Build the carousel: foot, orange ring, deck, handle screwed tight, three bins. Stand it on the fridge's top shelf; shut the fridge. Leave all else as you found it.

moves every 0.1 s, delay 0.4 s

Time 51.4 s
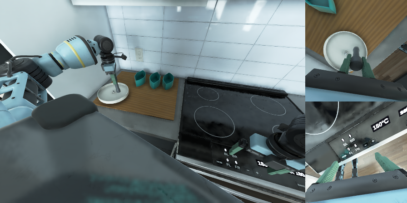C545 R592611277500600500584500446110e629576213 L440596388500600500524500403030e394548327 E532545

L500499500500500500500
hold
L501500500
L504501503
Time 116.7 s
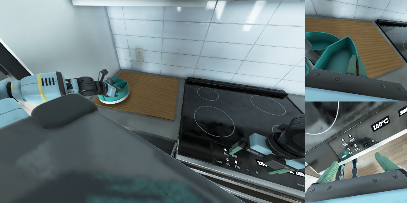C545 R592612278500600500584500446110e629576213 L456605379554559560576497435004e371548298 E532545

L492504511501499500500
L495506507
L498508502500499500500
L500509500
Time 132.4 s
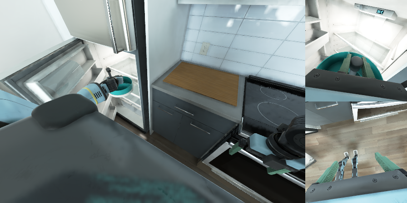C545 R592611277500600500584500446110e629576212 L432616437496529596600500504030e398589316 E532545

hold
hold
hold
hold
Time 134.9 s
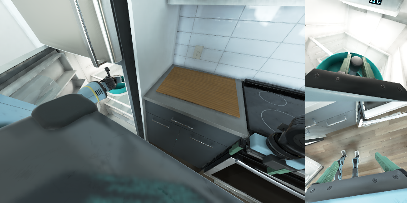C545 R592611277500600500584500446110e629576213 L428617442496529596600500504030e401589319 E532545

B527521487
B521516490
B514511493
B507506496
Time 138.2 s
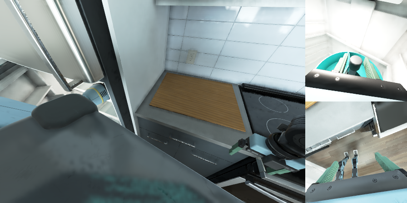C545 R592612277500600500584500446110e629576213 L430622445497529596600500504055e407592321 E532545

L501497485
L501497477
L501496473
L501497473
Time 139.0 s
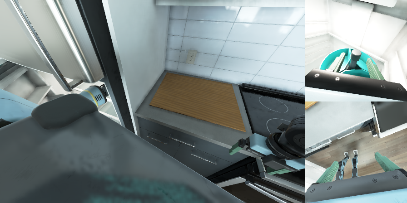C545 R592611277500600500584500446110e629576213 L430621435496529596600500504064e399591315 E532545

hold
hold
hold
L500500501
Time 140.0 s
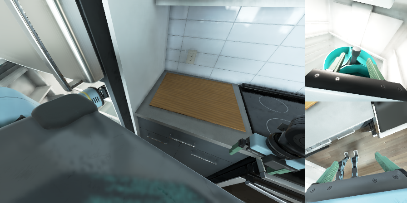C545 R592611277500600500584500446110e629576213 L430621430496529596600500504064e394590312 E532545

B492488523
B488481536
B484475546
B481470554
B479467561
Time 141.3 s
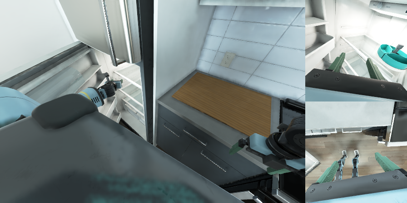C545 R592611278500600500584500446110e628576212 L430621430497529596600500504064e395590317 E532545

B495492516
hold
hold
hold
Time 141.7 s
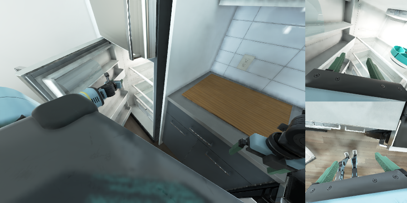C545 R592611278500600500584500446110e628576213 L430620430497529596600500503064e394590314 E532545

hold
hold
hold
hold
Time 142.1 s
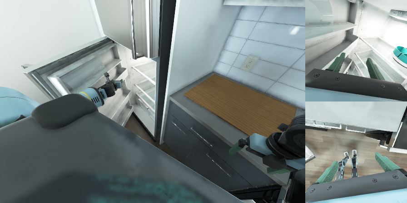C545 R592611277500600500584500446110e629576212 L430621430496529596600500504064e394590312 E532545

L505499495500502500460
L513498488499506501460
L523496478498510501460
L533494468498514502460
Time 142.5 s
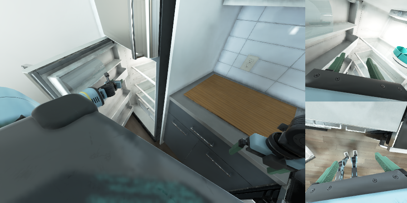C545 R592611277500600500584500446110e629576213 L430621430496529596600500504064e394590312 E532545

L539493462498518502465
L542493460497519502500
L543493458497519502500
L544494457497519502500
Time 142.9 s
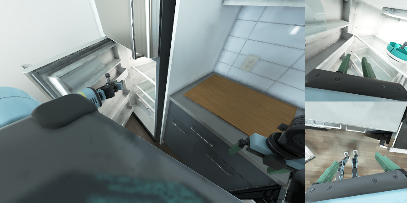C545 R592611277500600500584500446110e629576213 L437619423506531595600501493027e390587310 E532545

L544493457497520502500
L543493456497520502500
L542493456497520502500
L541493456497519502500
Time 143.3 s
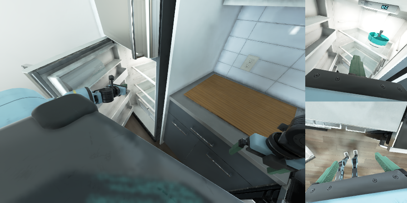C545 R592611277500600500584500446110e629576213 L454616406530535589594504467000e383576308 E532545

L541492456497519502500
L541493456497519502500
L541493457497520502500
L540493456497520502500
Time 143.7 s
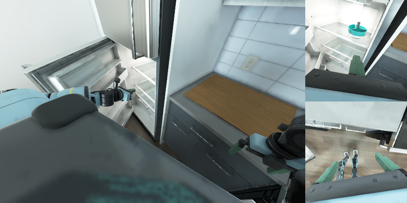C545 R592611277500600500584500446110e629576213 L472613387553540575581504441000e380566309 E532545

L540492455497519502500
L539493456497519502500
L537493458497518502500
L533494462498516502500
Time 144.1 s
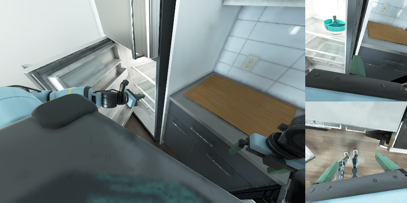C545 R592611277500600500584500446110e629576213 L490610368570545556561504421000e381564312 E532545

L525496471498513501500
L515498482499508501500
L507499491499504500500
hold
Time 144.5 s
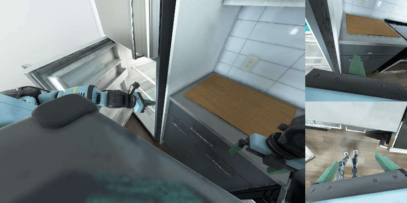C545 R592611277500600500584500446110e629576213 L506607349581549533538501407000e386568316 E532545

hold
hold
hold
hold
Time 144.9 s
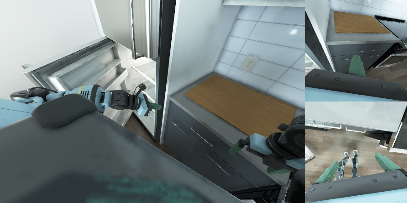C545 R592611277500600500584500446110e629576213 L512606342583550524527500404000e390571319 E532545

B499502501
B497506503
B494510505
B492514506
B490518508
B488521510
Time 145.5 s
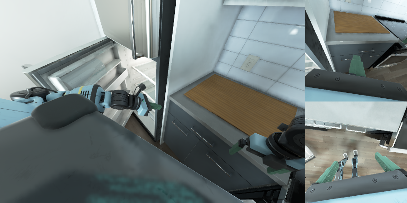C545 R592612277500600500584500446110e629576213 L512606342583550524528500404000e390571319 E532545

B485524512
B483527513
B482530514
B481533516
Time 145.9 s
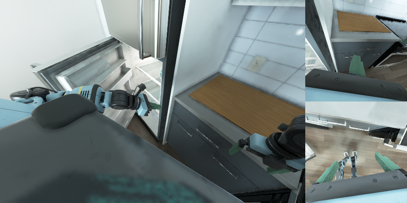C545 R592611277500600500584500446110e630576212 L512606342583550524528500404000e392571319 E532545

B480535517
B478536517
B478537517
B477538518
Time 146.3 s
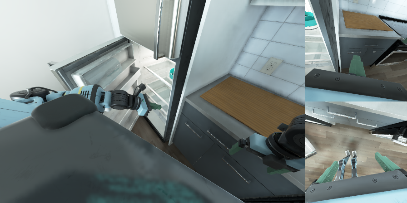C545 R592611277500600500584500446110e631576212 L512606342583550524528500404000e393571320 E532545

B477538519
B477538519
B478538518
B478537518
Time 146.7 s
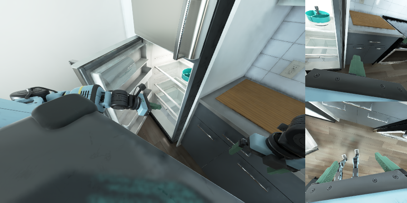C545 R592611277500600500584500446110e631576212 L512606342583550524528500404000e393571320 E532545

B479535517
B480533516
B481531515
B483529514
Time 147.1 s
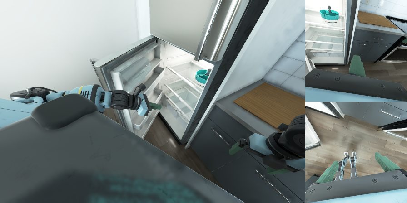C545 R592611277500600500584500446110e631576212 L512606342583550524528500404000e393571319 E532545

B485526512
B487523511
L501500500 B488520510
B490516508
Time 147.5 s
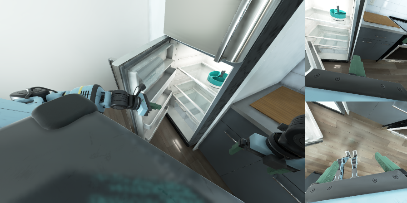C545 R592611277500600500584500446110e631576212 L512606342583550524528500404000e393571319 E532545

B493511505
B496507503
B498504502
hold
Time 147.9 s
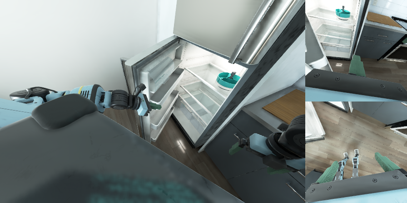C545 R592611277500600500584500446110e630576212 L512606342583550524528500404000e392571319 E532545

hold
hold
L494500504501498500500
L485500509501495500500
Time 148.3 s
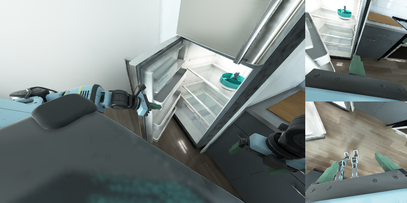C545 R592611277500600500584500446110e629576213 L512606342583550524528500404000e390571319 E532545

L472500516502491500500
L461500523503487500500
L455500527503485501500
L455500527503485501500
L455500527504485500500
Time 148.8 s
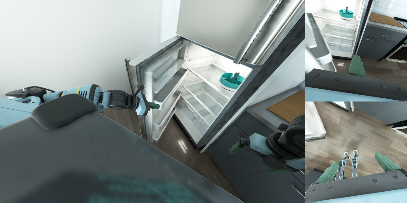C545 R592611277500600500584500446110e629576213 L509606344582550527531501405000e388569317 E532545

L455500527504485500500
L454499528504485500500
L451499529504484500500
L451499529504483500500
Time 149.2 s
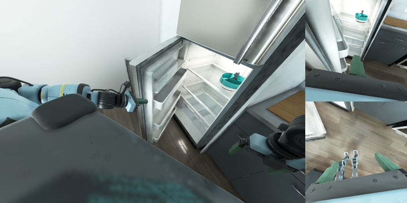C545 R592611277500600500584500446110e629576213 L491606355574549546550505413000e380553312 E532545

L452499528503484500500
L459499530503486500500
L469499533503489500500
L484499537502493500500
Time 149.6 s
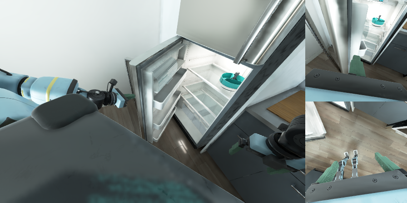C545 R592611277500600500584500446110e629576213 L470606367562545564568511427000e377538307 E532545

L496498540
L503499542
L504498542
L504498540
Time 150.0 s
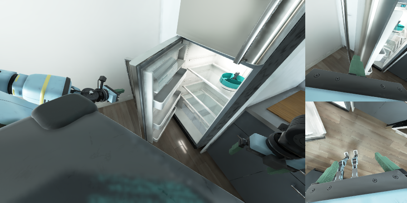C545 R592611277500600500584500446110e629576213 L453605380547542577581514443000e376534305 E532545

L503498538
L504499537e510535510
L504498538e514532514
L506496536
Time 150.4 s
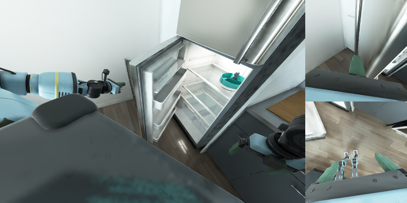C545 R592611277500600500584500446110e629576213 L453605398546542579582514445000e378544310 E532545

L505500525
L502498513
L500500504
hold
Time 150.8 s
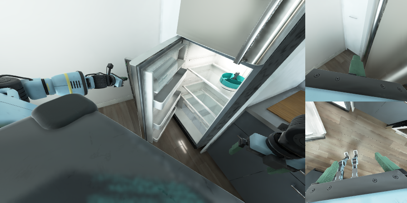C545 R592611277500600500584500446110e629576213 L454604414546541579582514445000e382558314 E532545

hold
hold
L503500498
L507500495
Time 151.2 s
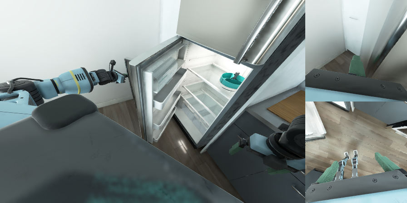C545 R592611277500600500584500446110e629576213 L456604421546542578582514445000e386562317 E532545

L513500492
L516500490
L520500488
L525500484500501500500
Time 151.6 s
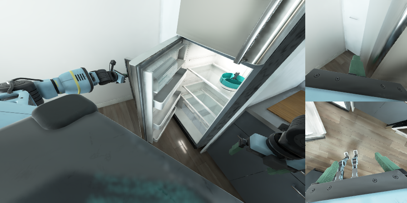C545 R592611277500600500584500446110e629576213 L456603420546542579582514445000e386562317 E532545

L532500477500503500500
L537500472500504500500
L541500468500505500500
L541500468500505500500
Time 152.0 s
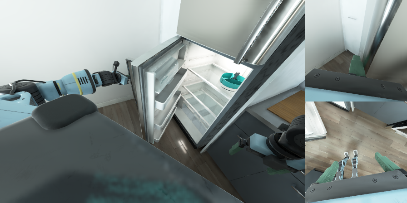C545 R592611277500600500584500446110e629576213 L464604415546542578582514445000e387564317 E532545

L541500470500505500500
L542500472500505500500
L543500474500504500500
L544500474500505500500
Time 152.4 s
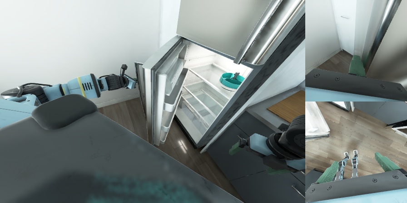C545 R592611277500600500584500446110e629576213 L479604404550542576579514440000e388568318 E532545

L545500474500505500500
L545500476500505500500
L546500478500505499500e533524508
L546500480500505499500e535523507
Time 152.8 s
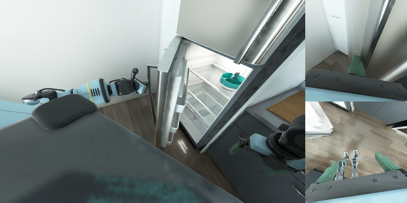C545 R592611277500600500584500446110e629576212 L497604392555542573575514435000e395576321 E532545

L547500483500505500500e538519508
L548501485499505500500e540516508
L548501487499504500500
L548501489500504500500
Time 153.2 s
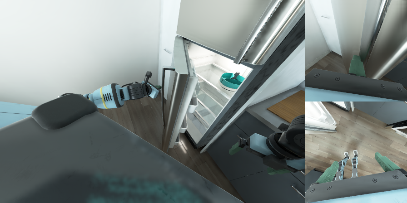C545 R592611277500600500584500446110e629576213 L517604382560541569570514430000e407586325 E532545

L548500491500505500500
L549500492500505500500
L550499494500504500500
L550500496500504500500
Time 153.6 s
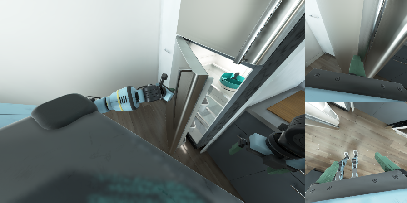C545 R592611277500600500584500446110e629576213 L538604376564542564566514426000e425593329 E532545

L549500499500504499500
L549500500500505499500e544497497
L549500502500505500500e545494496
L549500504500504500500
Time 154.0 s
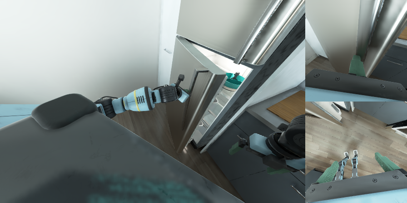C545 R592611277500600500584500446110e629576213 L559604373568542560560514422000e444595330 E532545

L546500505500504500500
L541501504500504500500
L530501504
L521501504500502500500
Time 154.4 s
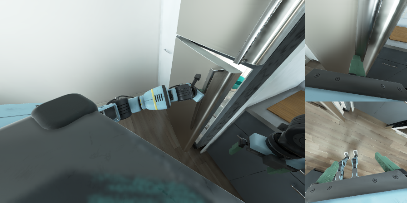C545 R592611278500600500584500446110e629576213 L580604373572542555555514418000e463593330 E532545

L516500504
L516500504500501500500
L516500503499501500500
L515500503500501500500
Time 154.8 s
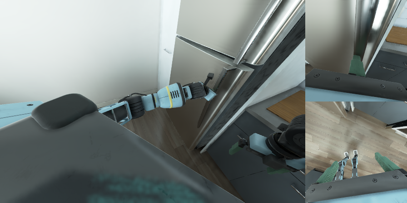C545 R592612277500600500584500446110e629576213 L596604375574542552551515415000e479587327 E532545

L512500502500501500500
L508501502500501500500
hold
L501500500
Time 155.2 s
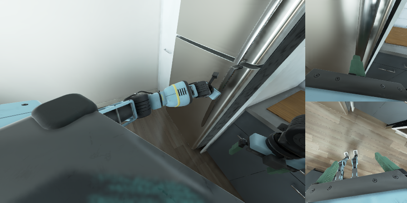C545 R592611277500600500584500446110e629576213 L603604376575542551549514414000e487583325 E532545

hold
hold
L491500497500500500540
L480500493500500500540
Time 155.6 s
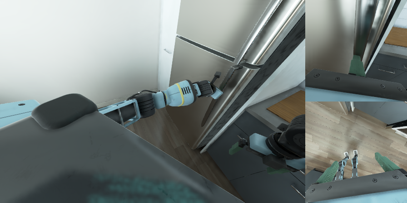C545 R592611277500600500584500446110e629576213 L606604377576542550549514414000e491580324 E532545

L470500489500500500540
L465499486500500500540
L463499485500500500540e460520507
L464500486500500500531
L470500488
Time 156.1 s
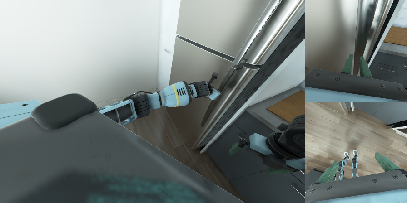C545 R592612277500600500584500446110e629576213 L600604375576542550549514414028e486583326 E532545

L477499491
L487500494
L496501498
hold
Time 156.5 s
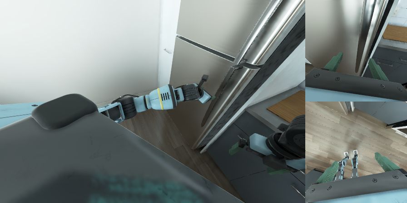C545 R592611277500600500584500446110e629576213 L585604369576542550549514414080e469591329 E532545

hold
hold
hold
hold
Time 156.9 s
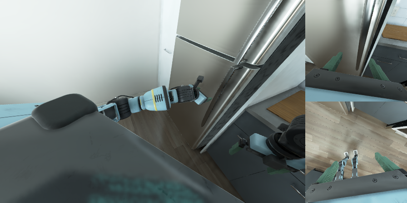C545 R592611277500600500584500446110e629576213 L580604367576542550549514414080e463593330 E532545

hold
hold
hold
hold
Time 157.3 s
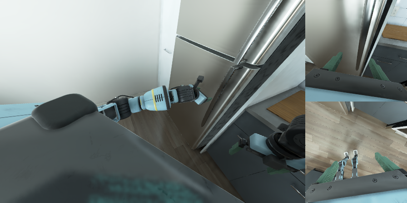C545 R592611277500600500584500446110e629576213 L581604367576542550549514414080e463593330 E532545

hold
hold
hold
